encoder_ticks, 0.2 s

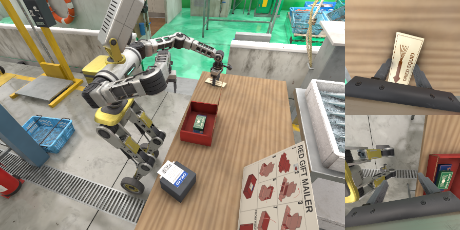R joints 109 0 -95 108 -73 80 4, 273 76 172, 0 0 -100, 98 21 0, 80. L joints 86 53 -107 58 -81 72 -13, 518 450 14, 0 0 -100, -30 -95 0, 57. Torso joints 375. Base. Camera 590 -731 811, -25 67 -70, 96 29 -6
3293,2049,970,3279,1221,2957,2091,80,3029,2653,829,2711,1125,2866,1897,57,375,0,0,2048

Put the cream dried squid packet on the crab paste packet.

3293,2049,970,3279,1221,2957,2092,80,3035,2656,830,2716,1123,2871,1899,55,375,0,0,2048
